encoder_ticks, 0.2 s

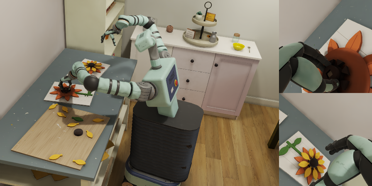R joints 146 68 -82 107 -118 108 -144, 516 -112 299, 0 0 -100, 100 0 0, 81, tips 13 -10 103, 18 89 104, 3 90 105. L joints 115 62 -95 92 -136 78 -122, 682 198 44, 1 1 -100, -96 -27 -1, 26, tips 13 -20 104, 17 -59 105, 3 -58 105. Torso joints 102. Base. Camera -250 1630 1173, 23 -80 -56, -94 -34 10
3713,2826,1110,3263,708,3273,408,81,13,-10,103,18,89,104,3,90,105,3352,2751,972,3100,499,2934,662,26,13,-20,104,17,-59,105,3,-58,105,102,0,0,2048

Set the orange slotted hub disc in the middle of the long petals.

3713,2826,1110,3263,708,3273,409,81,13,-10,103,18,89,104,3,90,105,3351,2751,971,3101,498,2933,664,12,13,-36,100,17,-48,103,4,-51,102,102,0,0,2048
